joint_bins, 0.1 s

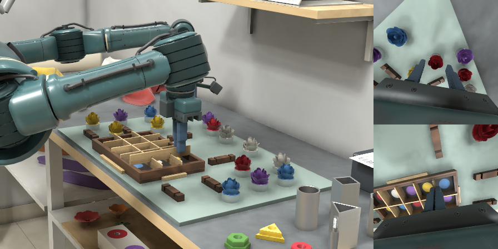R joints 109 22 -108 90 -73 79 -117, 481 -71 57, 1 0 -100, 1 -100 0, 2. L joints 92 16 -83 42 86 -97 71, 630 183 68, 0 0 -100, 71 -70 1, 52. Torso joints 252. Base. Camera -196 -1237 514, 49 82 -29, 86 -51 2

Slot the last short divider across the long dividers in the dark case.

128 128 128 128 128 128 128 0 127 128 128 129 128 129 128 120 128 128 128 128
